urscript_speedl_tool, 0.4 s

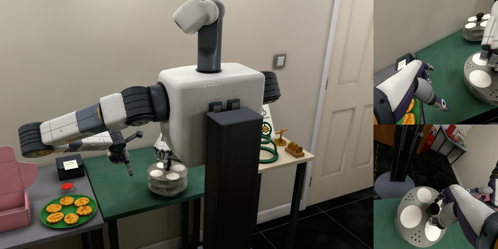R -81 796 1410, 0 100 0, -26 0 -96, 28, tips 15 17 124, 15 76 126, 6 44 74, -10 40 66, -21 39 60. L -255 781 1353, 24 97 11, 42 0 -91, 71, tips 15 12 123, 16 -106 124, 6 -44 74, -10 -40 66, -22 -39 60. Base. Camera 937, 0 39 92, 100 -1 0

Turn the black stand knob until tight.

speedl(in_tool([0.001, 0.000, -0.001, -0.01, -0.01, -2.02]), a=5) # right
rq_move(180) # right
set_thumb([0.000, 0.000, 0.000]) # right
set_index([0.000, 0.000, 0.000]) # right
set_middle([0.000, 0.000, 0.000]) # right
set_ring([0.000, 0.000, 0.000]) # right
set_little([0.000, 0.000, 0.000]) # right
speedl(in_tool([0.000, 0.000, 0.000, 0.00, 0.00, 0.00]), a=5) # left
rq_move(66) # left
set_thumb([0.000, 0.000, 0.000]) # left
set_index([0.000, 0.000, 0.000]) # left
set_middle([0.000, 0.000, 0.000]) # left
set_ring([0.000, 0.000, 0.000]) # left
set_little([0.000, 0.000, 0.000]) # left
set_base([0.000, 0.000, 0.000])
